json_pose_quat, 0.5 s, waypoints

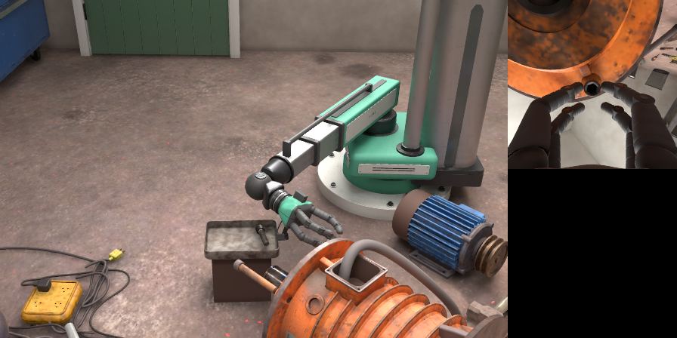R 245 751 309, -72 68 -14, -60 -72 -35, 25, tips 18 -20 146, 18 21 146, -18 21 146, -18 -21 147. Camera 349 1907 1184, 6 -86 -51, -100 -6 -1
{"arm": {"position": [0.245, 0.751, 0.309], "rotation": [0.345, -0.740, 0.147, 0.558], "gripper": 0.025, "thumb": [0.018, -0.020, 0.146], "index": [0.018, 0.021, 0.146], "middle": [-0.018, 0.021, 0.146], "ring": [-0.018, -0.021, 0.147]}}

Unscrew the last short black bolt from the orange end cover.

{"arm": {"position": [0.246, 0.752, 0.309], "rotation": [0.335, -0.736, 0.160, 0.566], "gripper": 0.023, "thumb": [0.018, -0.019, 0.147], "index": [0.018, 0.020, 0.146], "middle": [-0.018, 0.012, 0.146], "ring": [-0.018, -0.011, 0.147]}}
